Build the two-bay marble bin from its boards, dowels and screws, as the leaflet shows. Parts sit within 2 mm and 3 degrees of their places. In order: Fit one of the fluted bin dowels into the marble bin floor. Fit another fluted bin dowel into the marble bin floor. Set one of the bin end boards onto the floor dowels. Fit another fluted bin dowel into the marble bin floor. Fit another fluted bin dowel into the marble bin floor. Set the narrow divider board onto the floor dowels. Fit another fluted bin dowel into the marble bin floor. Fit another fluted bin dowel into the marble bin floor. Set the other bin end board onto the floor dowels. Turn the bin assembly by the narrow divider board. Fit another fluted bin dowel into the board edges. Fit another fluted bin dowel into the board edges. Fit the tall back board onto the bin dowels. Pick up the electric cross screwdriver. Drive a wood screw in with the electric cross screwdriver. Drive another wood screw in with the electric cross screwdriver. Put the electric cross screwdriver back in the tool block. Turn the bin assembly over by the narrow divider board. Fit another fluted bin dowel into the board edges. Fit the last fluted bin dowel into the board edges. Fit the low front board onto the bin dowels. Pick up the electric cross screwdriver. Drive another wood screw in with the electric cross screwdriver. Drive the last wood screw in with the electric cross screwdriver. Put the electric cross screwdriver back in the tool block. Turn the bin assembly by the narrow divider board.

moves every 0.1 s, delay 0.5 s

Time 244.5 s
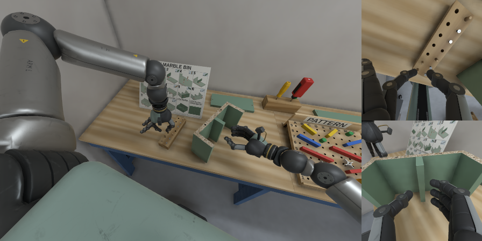C550 R561630334438536569574498567036t500472645i523526647m500526647r477526647e630593212 L480636347500600500600500498019t500519645i523399631m500483647r477399631e414530337

Lr500496496
hold
hold
hold
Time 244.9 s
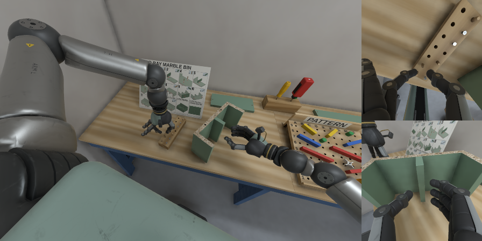C550 R561629333438536569574498567036t500472645i523526647m500526647r477526647e630593212 L480639347500600500600500500019t500519645i523399631m500483647r477400632e414534338

hold
L500500499
L501500499
hold
L500499499
hold
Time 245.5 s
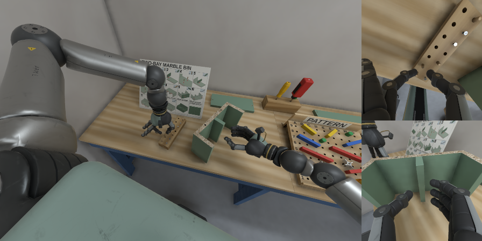C550 R561630334438536569574498567036t500472645i523526647m500526647r477526647e630593212 L479640347500600500600500501019t500519645i523399631m500483647r477400632e413535338

hold
L499504499
L499509499501500501500
L500511498
L500511498
L500509499
